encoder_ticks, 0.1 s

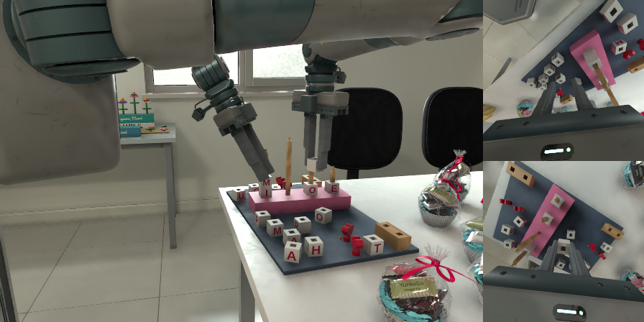R joints 96 20 -100 100 -86 81 74, 581 -32 936, 0 0 -100, 10 -99 0, 28. L joints 100 27 -114 140 50 -60 76, 462 6 920, 33 -38 -86, 75 66 0, 41. Torso joints 689. Base. Camera 20 -628 1151, 49 83 -26, 86 -51 0
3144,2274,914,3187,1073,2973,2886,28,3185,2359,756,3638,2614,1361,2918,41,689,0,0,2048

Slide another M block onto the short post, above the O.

3164,2226,919,3113,1106,2984,3002,1,3189,2361,757,3639,2619,1363,2916,41,686,0,0,2048
